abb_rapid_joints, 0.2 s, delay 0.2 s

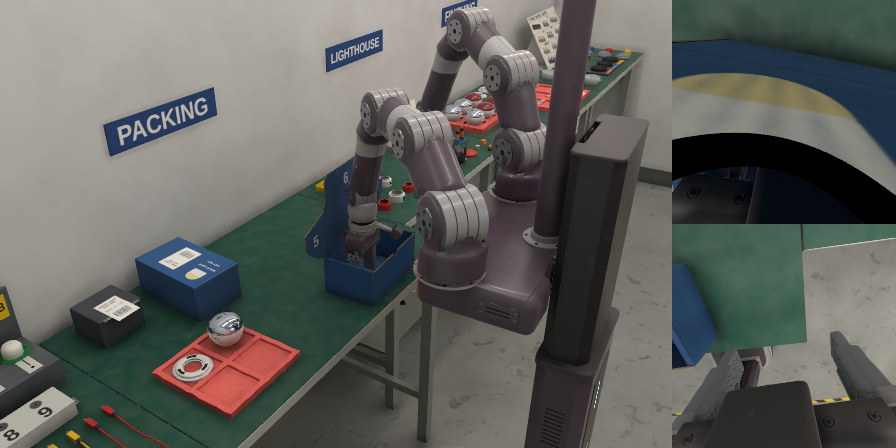R joints 30 22 29 104 0 24 -31, 364 -367 164, 1 0 -100, 2 -100 1, 94. L joints -37 50 26 82 -1 22 38, 394 -63 44, 0 0 -100, 1 -100 0, 56. Torso joints 776. Base. Camera -308 1108 911, 49 -73 -47, -84 -54 -3
T_ROB_R: MoveAbsJ [30.2,21.5,29.4,104.4,-0.1,24.0,-31.2], vmax, fine, tool0;
T_ROB_R: g_MoveTo 93.9;
T_ROB_L: MoveAbsJ [-37.0,49.6,26.5,82.1,-0.5,21.7,38.3], vmax, fine, tool0;
T_ROB_L: g_MoveTo 56.3;
Set_torso [775.9];
Set_base [0.0,0.0,0.0];

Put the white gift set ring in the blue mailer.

T_ROB_R: MoveAbsJ [30.1,21.6,29.4,104.4,-0.1,24.0,-31.2], vmax, fine, tool0;
T_ROB_L: MoveAbsJ [-35.2,34.7,24.9,91.5,-0.4,28.4,37.4], vmax, fine, tool0;
Set_base [-0.1,-0.1,0.0];
